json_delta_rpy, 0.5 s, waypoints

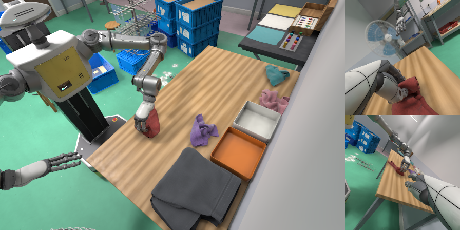R 509 -350 920, 7 20 -98, 32 92 21, 39, tips 30 105 101, 29 155 104, 5 166 110, -18 153 110. L 598 48 849, 6 -20 -98, -23 95 -21, 5, tips 17 -43 133, 25 -64 136, 7 -65 135, -12 -59 132. Base. Camera 1083 -253 1601, -42 47 -78, 80 60 -7

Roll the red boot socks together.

{"right": {"position": {"x": 0.1, "y": -0.1, "z": 0.1}, "thumb": {"thumb_x": -0.4, "thumb_y": -0.9, "thumb_z": 0.8}, "index": {"index_x": 0.2, "index_y": 0.1, "index_z": 0.3}, "middle": {"middle_x": 0.0, "middle_y": 0.4, "middle_z": -0.3}, "ring": {"ring_x": -0.3, "ring_y": 3.4, "ring_z": -4.4}}, "left": {"position": {"x": -6.2, "y": 14.5, "z": -1.8}, "rotation": {"roll": -13.5, "pitch": -2.5, "yaw": 9.8}, "grip": 0.00, "thumb": {"thumb_x": 0.9, "thumb_y": -12.4, "thumb_z": -4.9}, "index": {"index_x": -1.9, "index_y": 11.2, "index_z": -4.1}, "middle": {"middle_x": -0.2, "middle_y": 4.7, "middle_z": -2.1}, "ring": {"ring_x": 0.0, "ring_y": 1.0, "ring_z": -0.3}}, "base": {"forward": 0.2, "left": 0.0, "turn_left": 0.0}}
